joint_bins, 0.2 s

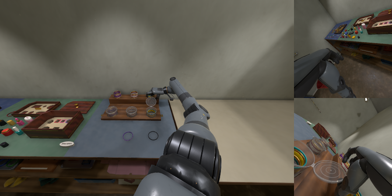R joints -9 68 35 52 127 -74 -93, 431 -715 95, 59 7 -80, 68 48 55, 29, tips 17 15 108, 27 78 109, 6 44 75, -13 41 66. L joints 103 100 -86 108 -86 66 -148, 537 273 302, 0 0 -100, -100 0 0, 96, tips 17 13 122, 29 -106 123, 6 -107 125, -18 -107 121. Torso joints 574. Base. Head -60 33. Camera 95 -78 563, 42 -73 -55, -87 -50 0

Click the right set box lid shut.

104 126 142 157 134 137 141 77 128 128 128 128 128 128 128 128 128 128 128 128 128 128 128 128 128 128 128 255 128 128 128 128 128 128 128 128 128 128 128 128 128 128 128 128 128 128
